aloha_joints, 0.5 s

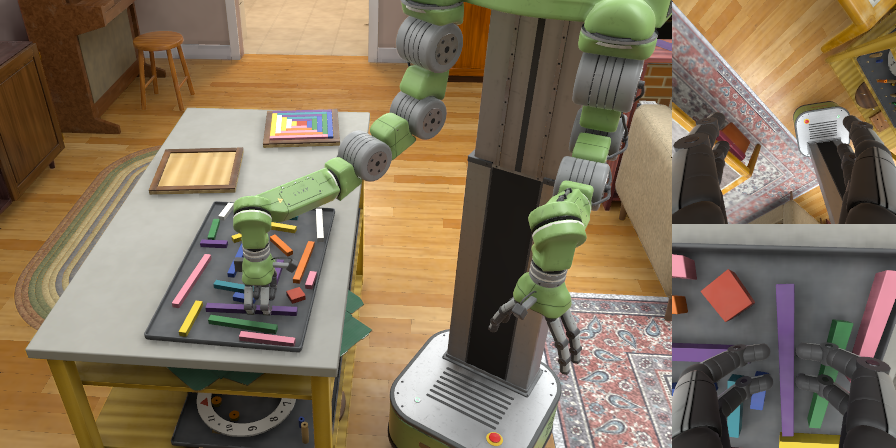R joints 18 8 50 31 145 109 97, 546 -347 824, 0 1 -100, 86 51 0, 25, tips 18 -21 131, 18 20 131, -18 20 131, -18 -20 130. L joints 8 -25 93 45 58 -145 128, 472 256 985, 0 0 -100, -19 -98 -1, 126, tips 18 74 147, 18 -74 147, -18 -74 147, -18 74 147. Torso joints 756. Base. Camera 1379 474 1848, -67 -48 -57, -58 82 -2
[0.147, -0.445, 1.617, 0.777, 1.004, -2.531, 2.238, 1.00, 0.018, 0.074, 0.147, 0.018, -0.074, 0.147, -0.018, -0.074, 0.147, -0.018, 0.074, 0.147, 0.314, 0.135, 0.874, 0.549, 2.538, 1.897, 1.687, 0.20, 0.018, -0.021, 0.131, 0.018, 0.020, 0.131, -0.018, 0.020, 0.131, -0.018, -0.020, 0.130, 0.756, 0.000, 0.000, 0.000]

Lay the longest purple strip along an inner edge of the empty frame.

[0.147, -0.445, 1.617, 0.776, 1.004, -2.531, 2.238, 1.00, 0.018, 0.074, 0.147, 0.018, -0.074, 0.147, -0.018, -0.074, 0.147, -0.018, 0.074, 0.147, 0.314, 0.147, 0.830, 0.549, 2.560, 1.851, 1.710, 0.20, 0.018, -0.021, 0.131, 0.018, 0.020, 0.131, -0.018, 0.020, 0.131, -0.018, -0.020, 0.131, 0.756, 0.000, 0.000, 0.000]
